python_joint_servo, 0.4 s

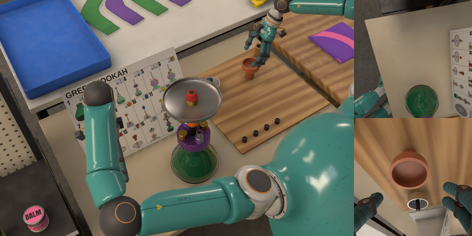R joints 116 87 -90 91 -60 61 45, 587 -294 133, 17 40 -90, -92 40 0, 85, tips 0 -52 145, 12 51 147, -12 50 147. L joints 128 103 -78 103 -71 104 10, 453 403 273, 0 0 -100, 93 -36 0, 126, tips 0 102 126, 12 -100 130, -12 -103 128. Torso joints 348. Base. Camera -228 661 1231, 53 -37 -76, -63 -78 -5
right.servo_j([2.019, 1.525, -1.577, 1.587, -1.040, 1.060, 0.783])
right.gripper.move(0.085)
right.move_thumb(0.000, -0.052, 0.145)
right.move_index(0.012, 0.051, 0.147)
right.move_middle(-0.012, 0.050, 0.147)
left.servo_j([2.241, 1.795, -1.364, 1.800, -1.231, 1.807, 0.175])
left.gripper.move(0.126)
left.move_thumb(0.000, 0.102, 0.126)
left.move_index(0.012, -0.100, 0.130)
left.move_middle(-0.012, -0.103, 0.128)
torso.move(0.348)
base.move(0.000, 0.000, 0.000)

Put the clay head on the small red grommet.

right.servo_j([1.998, 1.524, -1.576, 1.569, -1.033, 1.045, 0.752])
right.gripper.move(0.086)
right.move_middle(-0.012, 0.051, 0.147)
left.move_thumb(0.000, 0.102, 0.125)
left.move_index(0.012, -0.102, 0.129)
